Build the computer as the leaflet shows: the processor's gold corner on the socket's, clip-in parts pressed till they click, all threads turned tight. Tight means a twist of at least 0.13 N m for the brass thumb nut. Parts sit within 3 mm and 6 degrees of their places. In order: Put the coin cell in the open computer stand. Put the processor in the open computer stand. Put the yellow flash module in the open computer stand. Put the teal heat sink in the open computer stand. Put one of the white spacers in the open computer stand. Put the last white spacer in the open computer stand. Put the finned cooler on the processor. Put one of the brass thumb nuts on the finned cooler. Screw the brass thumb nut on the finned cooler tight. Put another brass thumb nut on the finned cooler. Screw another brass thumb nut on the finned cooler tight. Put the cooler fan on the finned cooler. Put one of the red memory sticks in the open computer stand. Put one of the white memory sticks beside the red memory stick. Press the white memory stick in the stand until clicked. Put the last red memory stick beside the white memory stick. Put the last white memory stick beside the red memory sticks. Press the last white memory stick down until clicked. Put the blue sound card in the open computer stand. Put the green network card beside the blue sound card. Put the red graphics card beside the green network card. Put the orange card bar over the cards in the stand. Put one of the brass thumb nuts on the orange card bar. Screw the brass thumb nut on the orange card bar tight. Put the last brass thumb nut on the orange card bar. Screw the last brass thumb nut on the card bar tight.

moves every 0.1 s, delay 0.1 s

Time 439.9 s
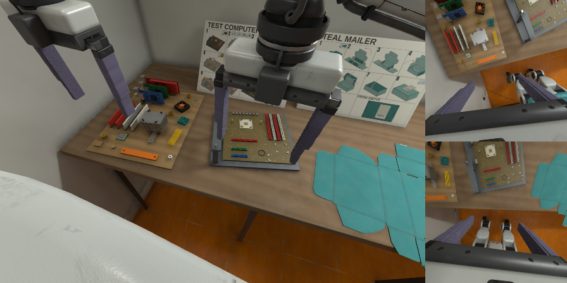C550 R521568303500600500591500459128e585519269 L443561326500600500591500459128e383497280

hold
R507496497502501500500e508492494
R519490492504504500500e522483484
R531484487506506500500e533483476
R540481483508507500500e539489470
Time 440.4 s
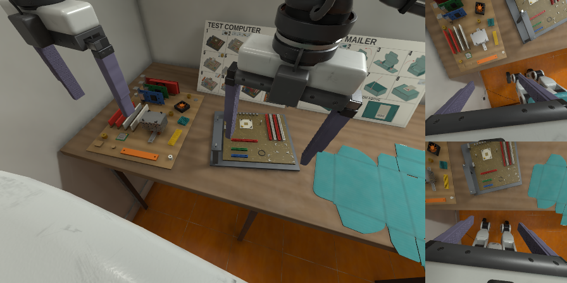C550 R528565299500600506589502455128e594514263 L443562326500600500591500459128e383497280

R544479481509508500500e541484461
R545477481509509499500e538480455
R545476481509509499500e534486454
R546477481509509498500
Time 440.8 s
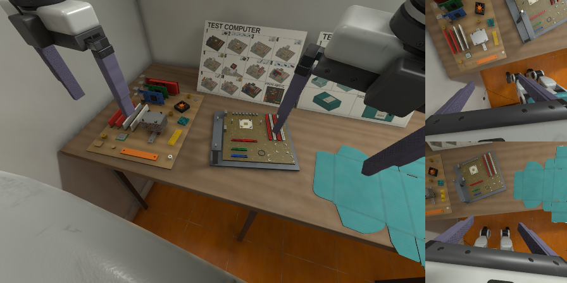C550 R547555291502598520583509445128e610508244 L443561326500600500591500459128e383497281

R546477481508509498500
R546477481508508498500
R546477481508508497500
R545478481508508497500
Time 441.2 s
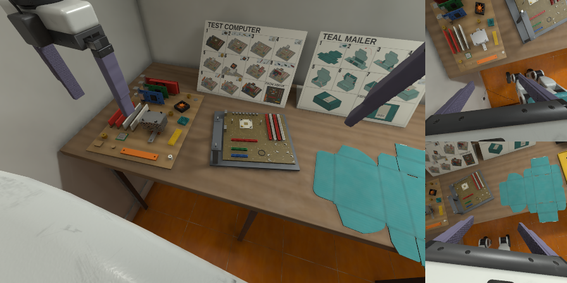C550 R567545283508594533576515436128e621509224 L443561326500600500591500459128e383497280

R538481484507507497500e512504462
R529486488505506497500e507501471
R517491493503504498500e504501484
hold
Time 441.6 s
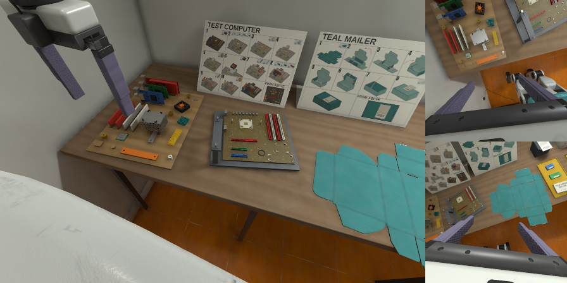C550 R580539277514591539571519432128e625510213 L443561326500600500591500459128e383497281

R501500500
hold
hold
B505500495
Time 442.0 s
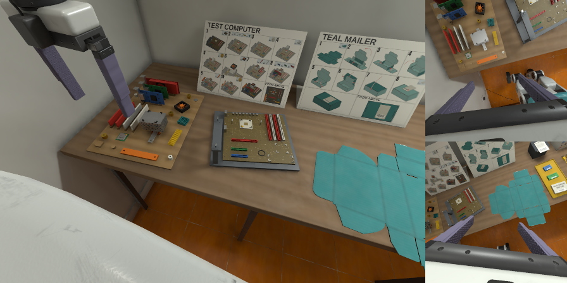C550 R580539277515591540570519431128e625511211 L443562326500600500591500459128e383497280

B518500481
B534499465
R503502503 L503501504 B546498452
L503501503 B550498448
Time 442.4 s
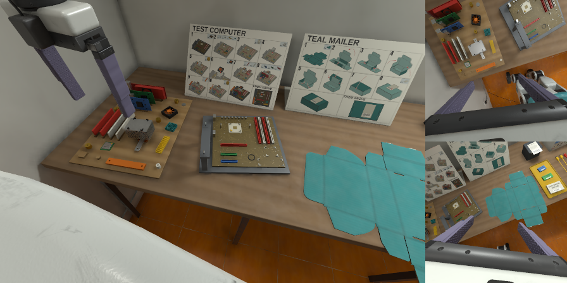C550 R580538277515591540570518431128e626511211 L443562326500600500591500459128e383497281

B547498451
B536498462
B520499478
hold
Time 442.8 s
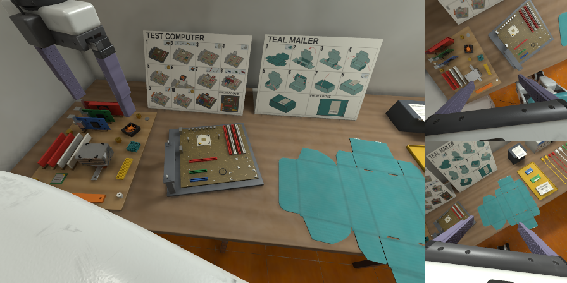C550 R580539277514591539570519431128e625511210 L443562326499600499591500459128e382496280

R497498498 L497499497
hold
hold
hold
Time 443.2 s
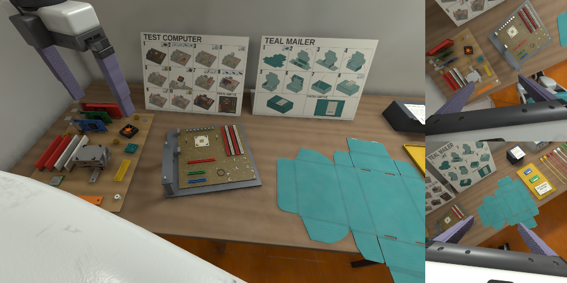C550 R580538277515591540570519431128e625511211 L443562326500600500591500459128e383497280

hold
hold
hold
L500500500
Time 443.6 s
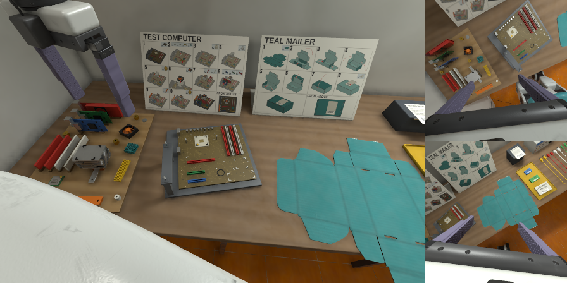C550 R580538277515591540570519431128e625511211 L443562326500600500591500459128e383497281

hold
L499500501
L498499505501498499500
L494499511502494497500
L488498518503490495500
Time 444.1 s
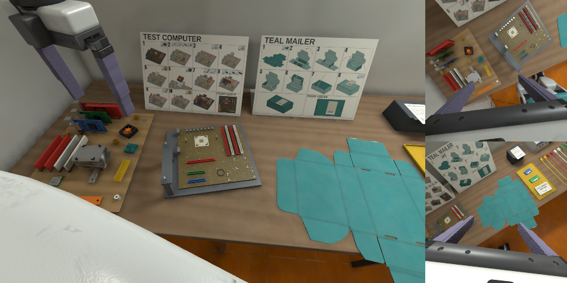C550 R580538277515591540570519431128e625511211 L442561327501600501592499461128e381498280

L481498525503486494500
L476500531504482492500
L472504534504479491500
L468509536502477491500e487536502
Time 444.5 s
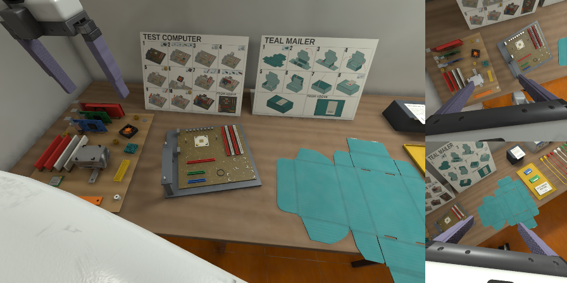C550 R580538277515591540570519431128e625511211 L433561339511599507598490484128e375509279

L465516538501475491500e489542505
L466526538499475491500e493543508
L470534537497475491500e498545514
L476541535495476493500
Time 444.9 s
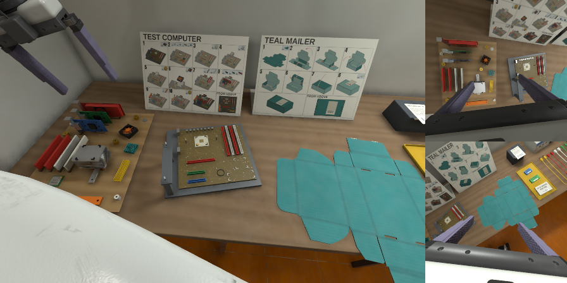C550 R580538277515591540570519431128e625511211 L419570355522597513595475520128e372528283

Re500500501 L485546534493478495500e511543524
L495550531491480497500e518541530
L506548530491483500500e524535532
L512545528491485503500e528526533
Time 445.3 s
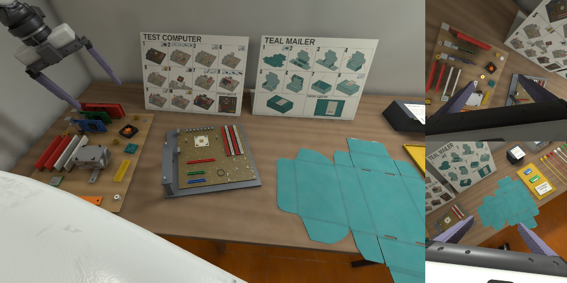C550 R580538277515591540570519431128e625511212 L414587368527596510583472548128e377542291

L517537527493488505500e531519533
L519529524494490507500e532511531
L519522522495492509500e533505529
L518514521497493510500e532501526
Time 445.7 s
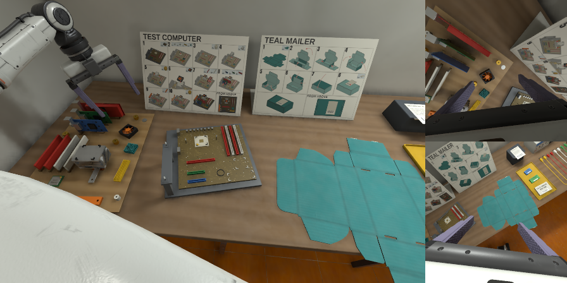C550 R580538277515591540570519431128e625511212 L421604379520598502574484566128e391551305

L516507519499494509500e529498523
L513501516500496509500e524494517
L509499512500497508500
L506498509501497506500
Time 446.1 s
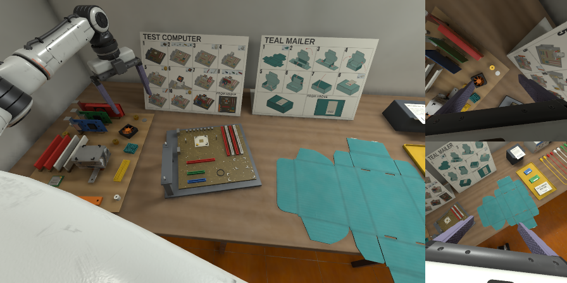C550 R580538277515591540570518431128e625511212 L428607388504600499569498573128e406549317

L504498506501498503500
hold
hold
L499516501500500500460
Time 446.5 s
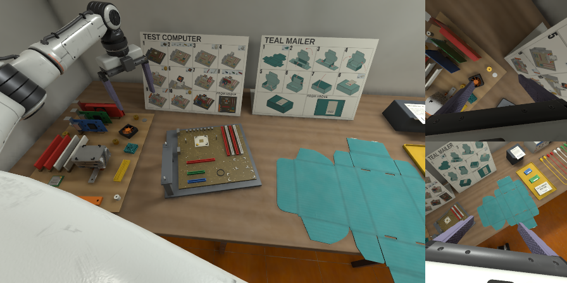C550 R580538277515591540570519431128e625511212 L430607390500600500567500574128e408549318

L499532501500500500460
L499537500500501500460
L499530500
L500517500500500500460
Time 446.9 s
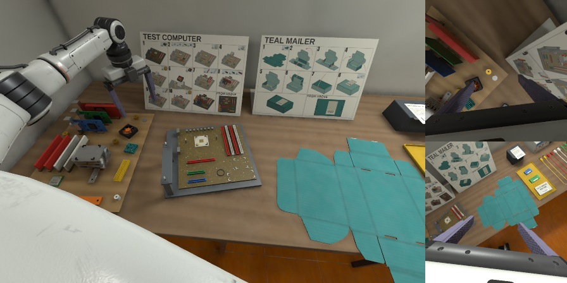C550 R580538277515591540570519431128e625511212 L429619390500600500567500574105e409554317

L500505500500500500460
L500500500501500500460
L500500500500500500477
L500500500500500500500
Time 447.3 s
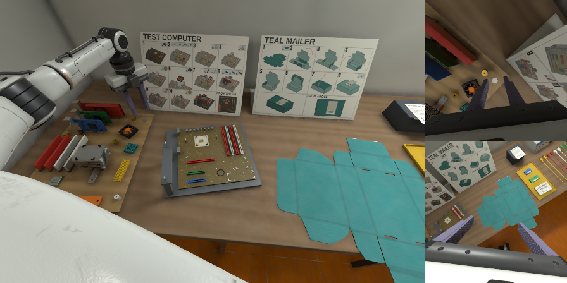C550 R580538277515591540570519431128e625511212 L429622390500600500567500574032e409555317

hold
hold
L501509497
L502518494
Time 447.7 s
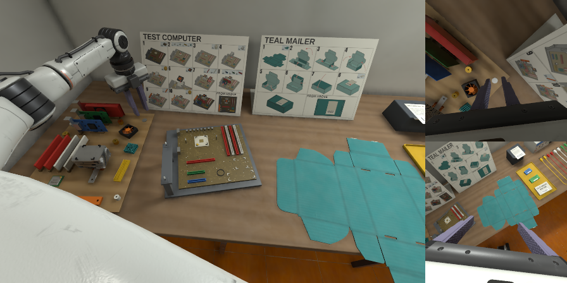C550 R580538277515591540570519431128e625511212 L429622390500600500567500574032e409555317

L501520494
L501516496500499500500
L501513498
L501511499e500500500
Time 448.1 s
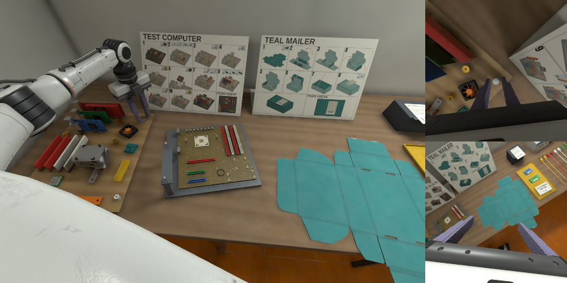C550 R580538277515591540570519431128e625511212 L430629388500600500567500574032e408558316

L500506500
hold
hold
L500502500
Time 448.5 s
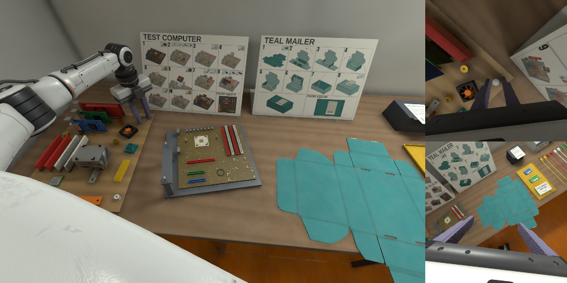C550 R580538277515591540570519431128e625511212 L430631388500600500567500575032e408558316

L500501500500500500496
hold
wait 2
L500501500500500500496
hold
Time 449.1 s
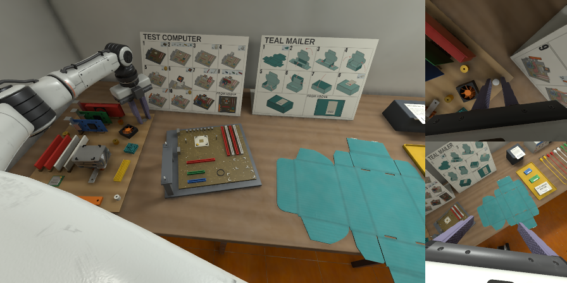C550 R580538277515591540570519431128e625511212 L430631387500600500567500575024e408558316

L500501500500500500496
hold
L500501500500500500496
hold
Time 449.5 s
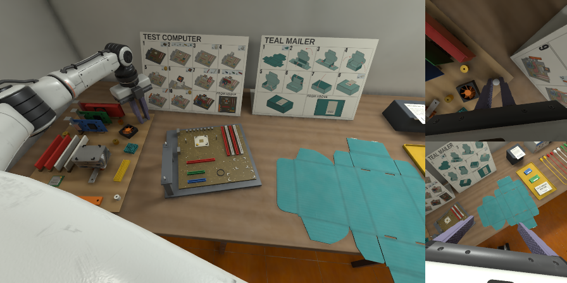C550 R580538277515591540570519431128e625511212 L430631387500600500567500575019e408558316

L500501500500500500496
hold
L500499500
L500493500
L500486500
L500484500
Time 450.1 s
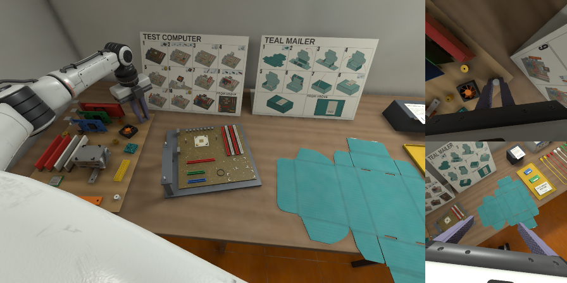C550 R580538277515591540570518431128e625511212 L430629387500600500567500575019e407557316

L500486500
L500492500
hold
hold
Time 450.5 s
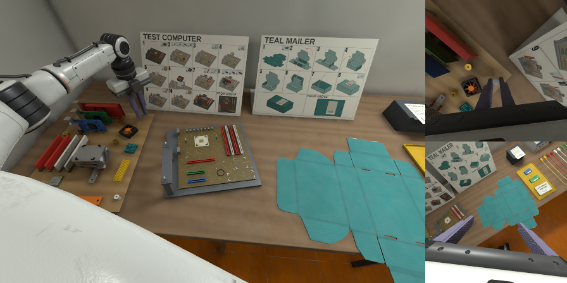C550 R580538277515591540570519431128e625511212 L430624387500600500567500574019e407555316

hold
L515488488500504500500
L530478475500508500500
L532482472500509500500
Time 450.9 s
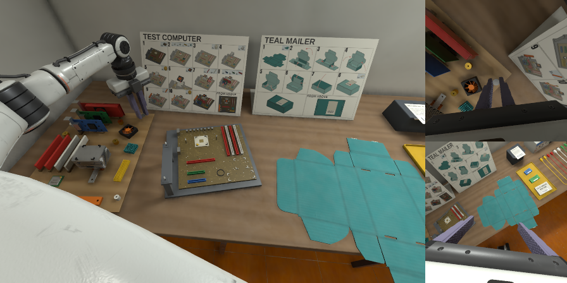C550 R580538277515591539570518431128e625511212 L434621384500600500570500572019e404555314

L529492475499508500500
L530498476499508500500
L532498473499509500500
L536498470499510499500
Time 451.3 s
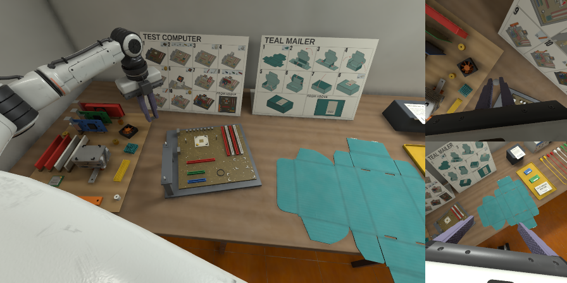C550 R580538277515591539570518431128e625511212 L446618374499600501577500564019e402556313

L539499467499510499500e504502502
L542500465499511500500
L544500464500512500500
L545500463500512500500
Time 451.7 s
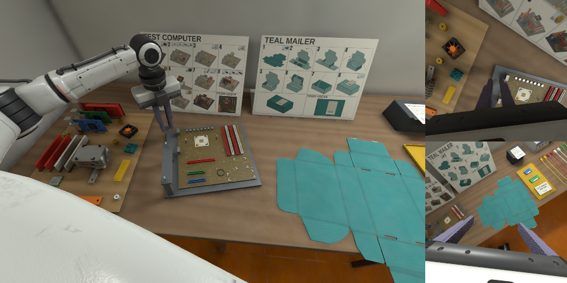C550 R580538277515591540570518431128e625511212 L462617360500600500586500551019e404557314

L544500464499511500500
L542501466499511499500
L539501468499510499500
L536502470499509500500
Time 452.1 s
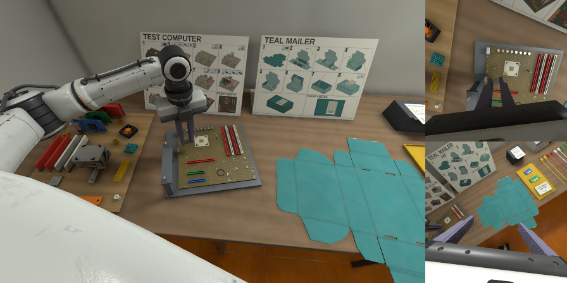C550 R580538277515591540570518431128e625511212 L483617342500600500594500533019e415563317

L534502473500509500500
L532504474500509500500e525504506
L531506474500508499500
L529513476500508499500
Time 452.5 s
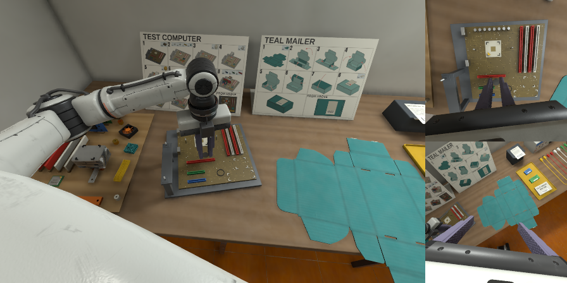C550 R580538277515591540570518431128e625511212 L498619330499600500598501520019e426565320

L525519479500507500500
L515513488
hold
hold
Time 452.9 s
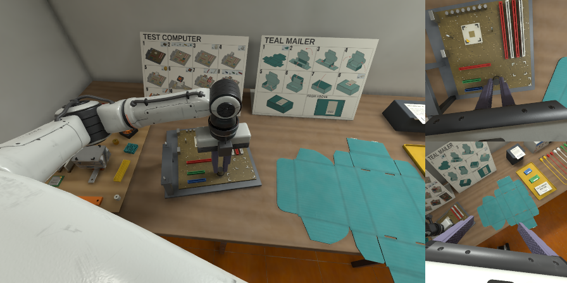C550 R580538277515591540570518431128e625511212 L506624323499600500599501513019e433569319

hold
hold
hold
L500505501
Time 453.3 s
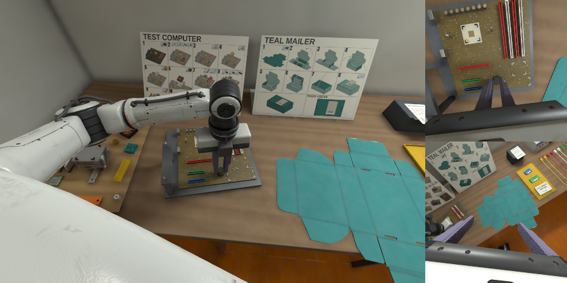C550 R580538277515591540570519431128e625511212 L506624323500600500599500513019e432569319

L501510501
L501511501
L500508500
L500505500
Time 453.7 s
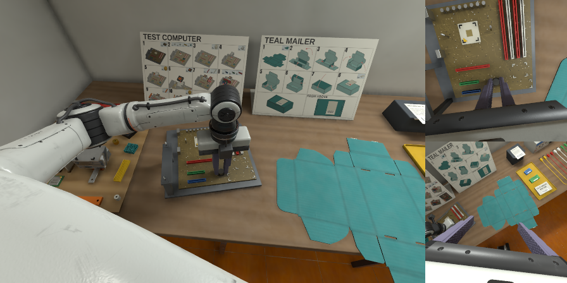C550 R580538277515591540570519431128e625511212 L507628324500600500599500513019e432570319

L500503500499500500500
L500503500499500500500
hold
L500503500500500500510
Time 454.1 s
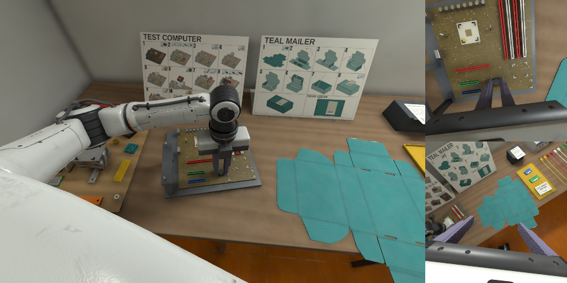C550 R580538277515591540570519431128e625511212 L507628324501600499599500513019e432570319

L500503500500500500507
hold
hold
L501503500
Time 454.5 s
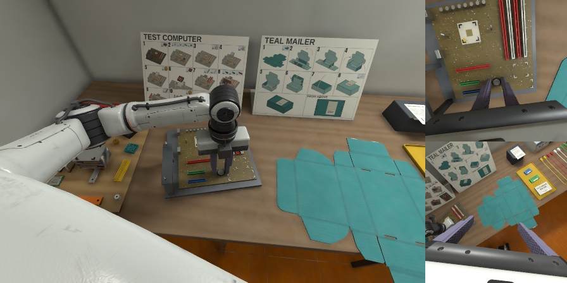C550 R580538277515591540570519431128e625511212 L506628324500600499599500513028e432570319

L501499500
L500495500
L501494499
hold
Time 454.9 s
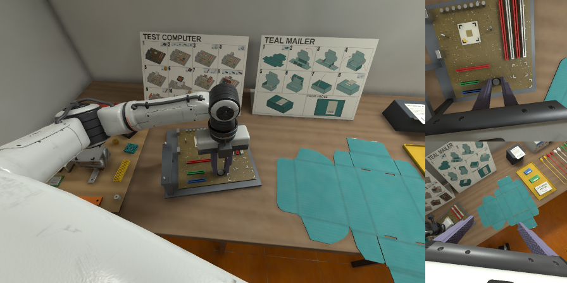C550 R580538277515591540570519431128e625511212 L507626323501600499599499513026e432570319

hold
hold
L500500500500500500496
hold
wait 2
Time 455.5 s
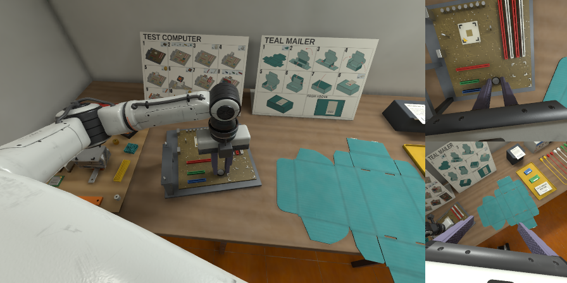C550 R580538277515591540570519431128e625511212 L507626323501600499599499513026e432570319

L500500500500500500496
hold
L500500500500500500496
hold
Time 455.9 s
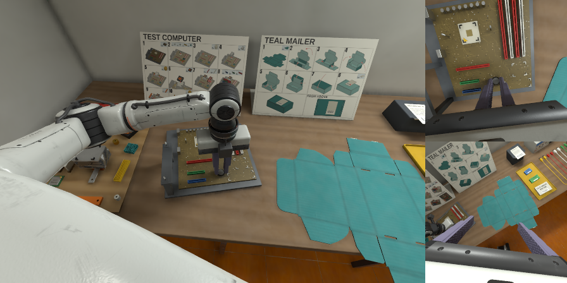C550 R580538277515591540570519431128e625511212 L507626323501600499599499513015e432570319

L500500500500500500496
hold
L499500500500500500497
hold
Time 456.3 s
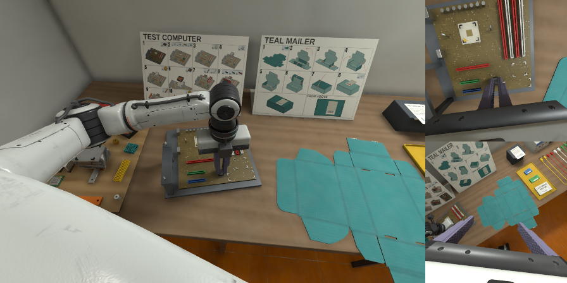C550 R580538277515591540570519431128e625511212 L507626323501600499599499513005e432570319

L500500500500500500497
hold
L500501500
L500503501
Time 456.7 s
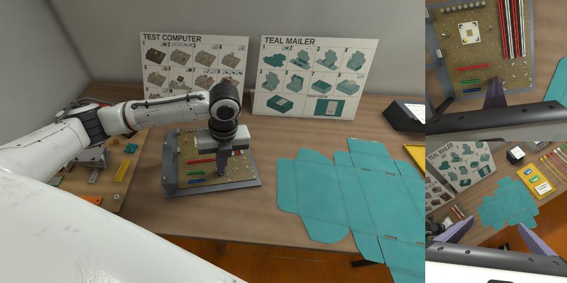C550 R580538277515591540570519431128e625511212 L507626323501600499599499513000e432570319

L500505500
L500505500
L500504500
hold
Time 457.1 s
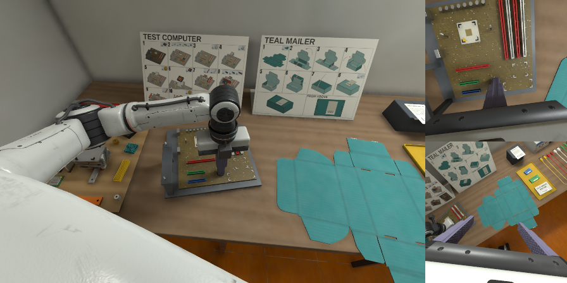C550 R580538277515591540570519431128e625511212 L507628324501600500599499513000e432570319

hold
L500505500
L500508500
L500511500
L500513500
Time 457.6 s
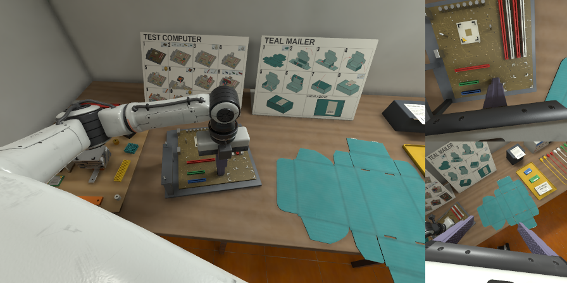C550 R580538277515591540570519431128e625511212 L507628324501600500599499513000e432571319

L500516500
L500519500
hold
hold
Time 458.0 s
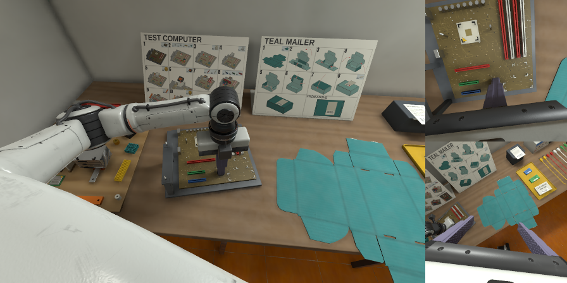C549 R580539277515590540570519431128e626511213 L507628324501600500599499513000e432571319

L500515500
L500511500
L500507500
L500503500
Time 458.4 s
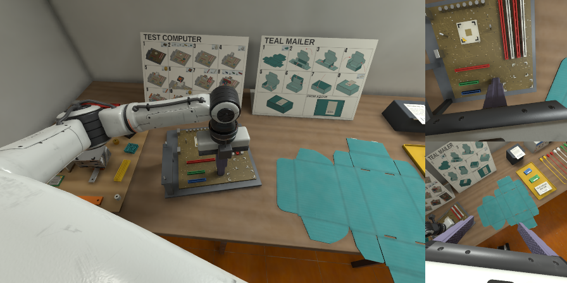C550 R580538277515591540570519431128e625511212 L507628324500600499599500513000e432571319

hold
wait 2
L500503500
L500500500
L500487500
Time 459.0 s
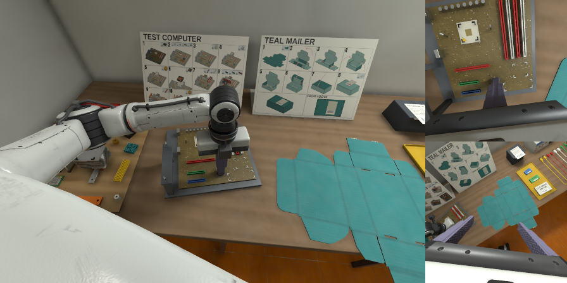C550 R580538277515591540570519431128e625511212 L507628323500600500599500513000e432571318

L500471500e502484508
L498457500e500469513
L494452500e496457515
L486458500e487456511
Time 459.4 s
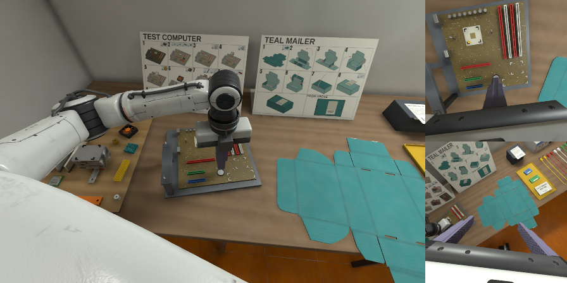C550 R580538277515591540570519431128e625511212 L506617323501600500599499513000e432564321

L476468499500501501540e477468504
L464479498500501500540e467482496
L454489497499502500540
L448496498499502500540
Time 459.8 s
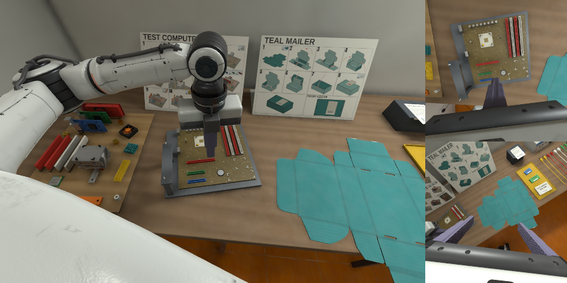C550 R580538277515591540570519431128e625511212 L494601323501600500599499512017e417549322

L445500498500502501521
L443501497500502501500
L443500497
L443500497499501501500
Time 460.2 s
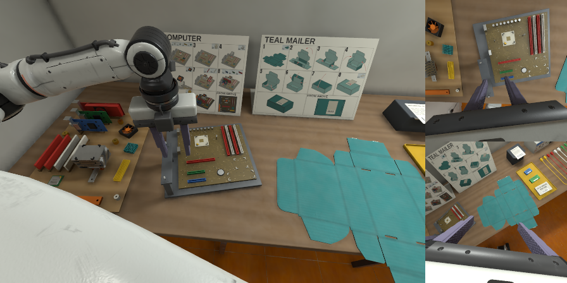C550 R580538277515591540570519431128e625511212 L470601322501600500600499509049e393545309

L443501498499502501500
L443501497
L443500497500502500500
L443500497500502500500
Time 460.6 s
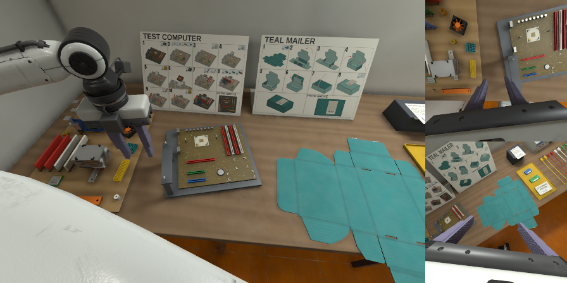C550 R580538277515591540570519431128e625511212 L445601321501600499600499506049e374536287

L443500498500502501500
L443500498
L443500497500502501500e490482453
L443500497
